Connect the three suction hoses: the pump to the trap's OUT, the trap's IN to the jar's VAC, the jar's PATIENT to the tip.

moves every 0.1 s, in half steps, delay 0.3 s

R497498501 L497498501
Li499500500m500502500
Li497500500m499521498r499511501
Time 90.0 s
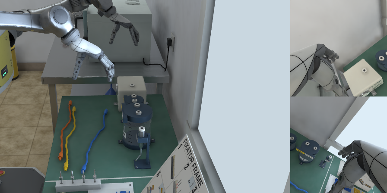C529 R462638526500600500600500504104t509490633i525612635m507613635r489613631e355581487 L483653655500600500400500496104t509510633i525388635m507387635r489387631e416622729

Li494500500m498547484r499545493
Li493500500m500558458r500563468
Lm501541454r501553444
Lm502517467r502524450
hold
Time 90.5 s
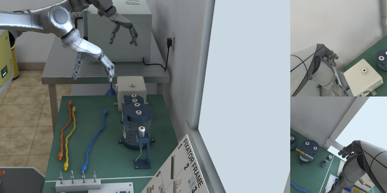C529 R462638526500600500600500504104t509490633i525612635m507613635r489613631e355581487 L483652655500600500400500496082t509510633i519388634m505436617r487433622e416622729

Lm500501493r500500492
Lm500500495r500500498
Ri499500500m500498500
Ri497500500m499479498r500489501
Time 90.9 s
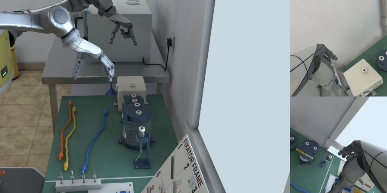C529 R462638526500600500600500504104t509490633i525612635m507613635r489613631e355581487 L483652655500600500400500496073t509510633i517389635m507453584r489457573e416622729

Ri494500500m498453484r499455493
Ri493500499m500442458r499437468
Rm501459454r500447443
Rm502483467r500476450
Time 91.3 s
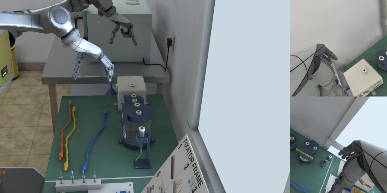C529 R462638526500600500600500504094t509490633i522612635m505588632r488595632e355581487 L483652655500600500400500496073t509510633i517389635m507453580r489457572e416622729

Rr501495477
Rm500499493r502499493
Rm500500495r501500497
hold
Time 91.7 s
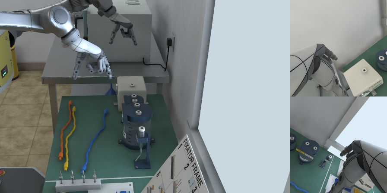C529 R462638526500600500600500504074t509490633i517612634m506548586r488543576e355581487 L483652656500600500400500496073t509510633i517389635m507453580r489457572e416622729

hold
B498497498
B490490494
R494498498 B480480488
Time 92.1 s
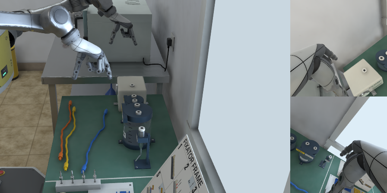C529 R462638526500600500600500504074t509490633i517612634m507547580r489543572e355581487 L483652656500600500400500496073t509510633i517389635m507453580r489457572e416622729

B471470482
B464463477
B460460474
B460460474
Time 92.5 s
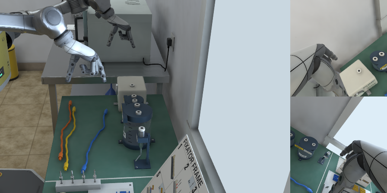C529 R452638514499600500600501500074t509490633i517612634m507547580r489543572e342582477 L477653643500600499400500500073t509510633i517389635m507453580r489457572e412622717

B463463476
B469469480
B477477485
B487486491
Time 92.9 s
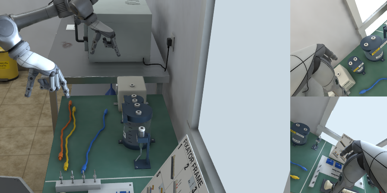C529 R428638487500600501600500494074t509490633i517612634m507547580r489543572e322581463 L463652614500600500400500507073t509510633i517389635m507453580r489457572e405622698

hold
hold
hold
hold
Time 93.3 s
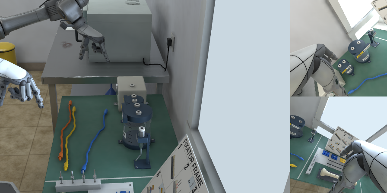C529 R415638474500600500599500490074t509490633i517612634m507547580r489543572e305581452 L454652600500600500401500510073t509510633i517389635m507453580r489457572e399622682

hold
hold
hold
hold
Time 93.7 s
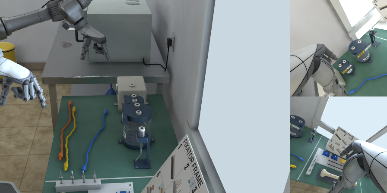C529 R416638475500600500599500490074t509490633i517612634m507547580r489543572e304581452 L455652600500600500401500510073t509510633i517389635m507453580r489457572e399622683

hold
hold
hold
hold
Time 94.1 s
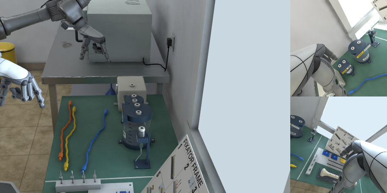C529 R416638475500600500599500490074t509490633i517612634m507547580r489543572e305581452 L455653600500600500401500510073t509510633i517389635m507453580r489457572e399622682

hold
R497498497500502500500
R493496485501504498500
R489494473503508499500
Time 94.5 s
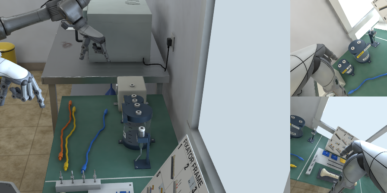C529 R416638475500600500599500490074t509490633i517612634m507547580r489543572e305581452 L455652600500600500401500510073t509510633i517389635m507453580r489457572e399622683

R485496460503512497500
R480498450503514497500e480524478
R478502443505516498500e477530475
R477508441507518498500e479538471
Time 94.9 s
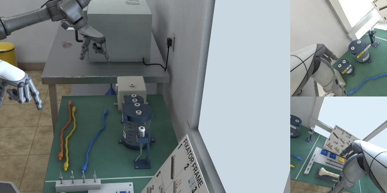C529 R414637469501600502599499484074t509490633i517612634m507547580r489543572e302585448 L455652600500600500401500510073t509510633i517389635m507453580r489457572e399622683

R477518439507518498500e480548467
R479526441509518499500
R483538447512518502500
R490550458511518504500e507568464
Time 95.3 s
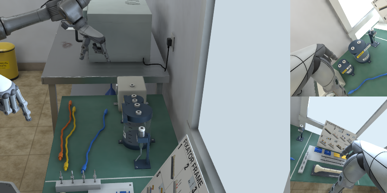C529 R410640456504600507596499471074t509490633i517612634m507547580r489543572e296595441 L455652600500600500401500510073t509510633i517389635m507453580r489457572e399622683

R499558474511516506500e519576464
R509566493511512506500e536590464
R521572512510506508500e557604465
R535574532509502512500e575598474
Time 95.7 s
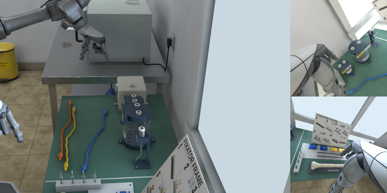C529 R409650447503599517591504459074t509490633i517612634m507547580r489543572e296610432 L455652600500600500401500510073t509510633i517389635m507453580r489457572e399622683

R548570556504498512500e597588486
R556568575498494512500e609576499
R559566591493490514500e617564510
R561558603486484514500e627544525
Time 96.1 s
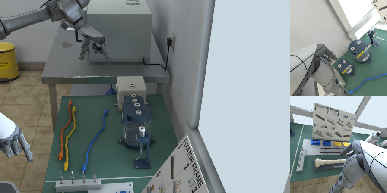C529 R417667453495597523589514457074t509490633i517612634m507547580r489543572e311630427 L455652600500600500401500510073t509510633i517389635m507453580r489457572e399622683

R558550610481480512500e631528539
R550542614475480510500e628514551
R546530614470480506500e623500559
R539516610465478502500e614482567
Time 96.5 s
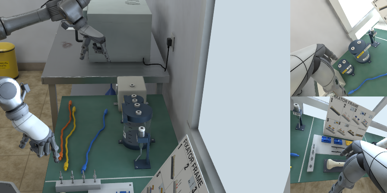C529 R430681474483598513592521466074t509490633i517612634m507547580r489543572e337639432 L455653600500600500401500510073t509510633i517389635m507453580r489457572e399622683

R534506601463478502500e604472571
R527498590465480498500e591470573
R522490580463482495500e578464573
R518486568464484493500e566462571
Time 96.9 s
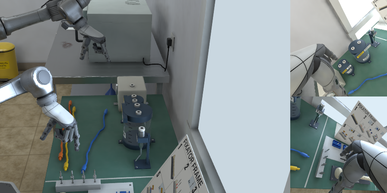C529 R439685497479596484596517476074t509490633i517612634m507547580r489543572e362636446 L455653600500600500401500510073t509510633i517389635m507453580r489457572e399622683

R514484556469488491500e553462566
R511482546473490492500e541464557
R508482537477490494500e533472550
R505484527481492493500e524480539
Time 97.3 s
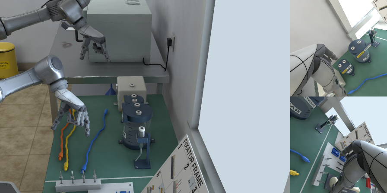C529 R444683510485590460598509484074t509490633i517612634m507547580r489543572e374629458 L455653601500600500401500510073t509510633i517389635m507453580r489457572e399622683

R502488518488494493500e516486527
R500492511
R499498504498500499500
hold
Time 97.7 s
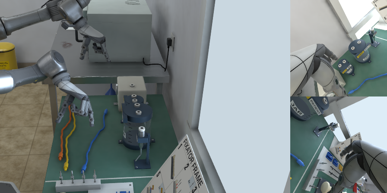C529 R446679516493583444599501489074t509490633i517612634m507547580r489543572e381622469 L455652601500600500401500510073t509510633i517389635m507453580r489457572e399622683

hold
R496498499
hold
hold
hold
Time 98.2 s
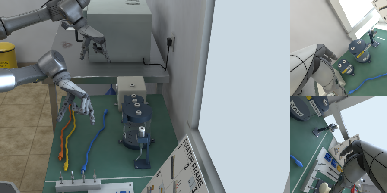C529 R447679517494582443599500490074t509490633i517612634m507547580r489543572e382621471 L455653601500600500401500510073t509510633i517389635m507453580r489457572e399622683

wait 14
R502506501t501504501i500493502 L500512506504500499500t500496501i499502501
R506516500t501507501i499489502 L502526513509500499500t501493501i499505501
R507524498t501510500i499487501 L504536518509500499500t502490501i500509501
R507526498t502510500i500489500 L505540521511500498500t502490500i500510500
R506528500t501510500i500490497 L506546524513500498500t501491500i500510500
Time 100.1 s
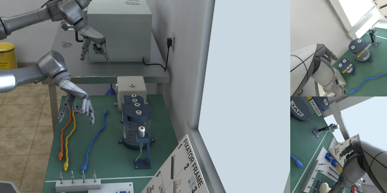C529 R447681517494582443599500490067t509494634i517606636m507547580r489543572e383622471 L455655602500600503401500510068t509506634i516392635m507453580r489457572e399622683

R504532501t502510497i500490493 L505552523515500499500t502491497i500509496
R503538499t502510493i500490490 L505556523516500497500t502490494i500510493
R503538499t502510490i500491491 L506558524516500497500t503490491i500510490
R503538499t503510491i501491495e506518506 L506556524515500499500t502490490i500509491
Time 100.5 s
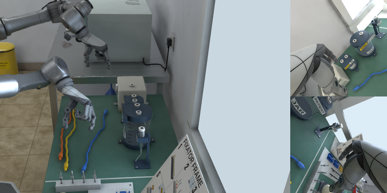C529 R449688517494582443599500489046t511507634i516590633m507547580r489543572e384627472 L457666608501599513401500510048t511494634i516406635m507453580r489457572e399626684

R502536501t502510495i501490498 L505556521515500499500t502491494i500509495
R500536500t502509498i501494500 L505560521516500497500t502491497i501509498
R500536500i501495500 L505558521516500497500i501505500
R503538499i500497500 L504558518516500497500t501496500i501505500
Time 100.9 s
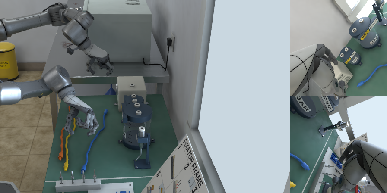C529 R450696517494582443599500489026t515520623i517578624m507547580r489543572e385631473 L459679613502597525401499510028t515481623i516419624m507453580r489457572e399630685

R501538498t500503500 L504560518516500497500t500497500i500504500
R500538500t499499500i500495499 L504562518516500497500t501496500
R500538500t500509497i502487495m500500498r500501497 L503560516516500497500t500495498i501510497m500500499r500500498
R500536500t500503500i500501500m500500501r500501500 L503560514516500497500t500499500i500501500m500500501r500500499
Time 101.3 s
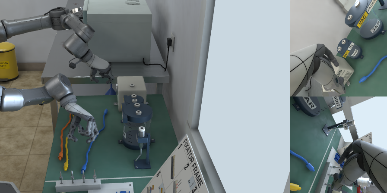C529 R451705517494582443599500489018t516526622i517573624m507547580r489543572e386637473 L461693618504593536401500510018t516474622i518426624m507453580r489457572e401635683

R498536499i499504501m500500501e506522506 L502560513515500499500t500499500m500500501
R498534499r500500501e505520508 L502558511515500499500t500500501m500500501
R500530500 L501554509514500497500
R498530499 L500550506511500498500
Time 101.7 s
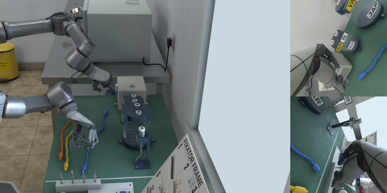C529 R451713517494582443599500489011t516531621i518568622m507547580r489544571e387641474 L462705622505589546401500510013t516471622i518430623m507453580r489457571e402639681

R498526499 L501542504511500500500
R498522499 L499538504509500499500
R498520499 L499534504
R497518501 L497530501
